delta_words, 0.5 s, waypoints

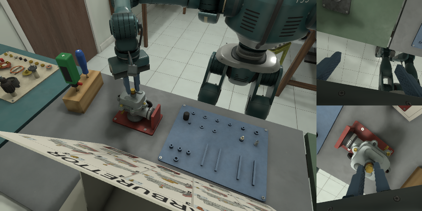R -84 416 466, 0 100 0, -89 0 -45, 20. L 642 256 313, 0 100 0, -93 0 37, 110. Base. Camera 563, 0 73 68, 100 0 0

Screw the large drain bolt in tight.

R up 1 ccw 43 B500500500
